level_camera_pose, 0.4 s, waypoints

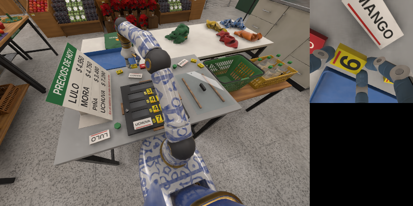R -172 474 634, -3 99 10, -96 0 -29, 35, tips 0 -49 146, 11 8 149, -11 7 149. Base. Camera 533, 0 84 55, 100 0 0
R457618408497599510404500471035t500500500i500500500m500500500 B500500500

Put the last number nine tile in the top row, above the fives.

R475613394502599511403499525021t500505500i498497499m502497499
